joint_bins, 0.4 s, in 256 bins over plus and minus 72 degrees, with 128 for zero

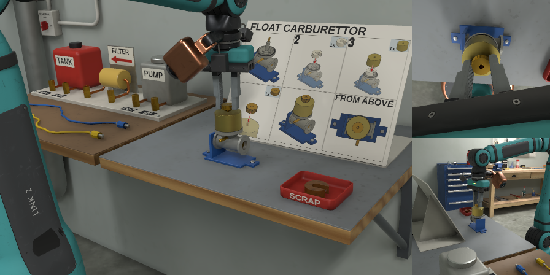R joints -11 -12 114 0 77 165, 524 93 930, 0 0 -100, 44 -90 0, 24. Camera -188 -653 1231, 62 71 -34, 74 -67 -6

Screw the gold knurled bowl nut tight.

128 128 128 128 128 43 80
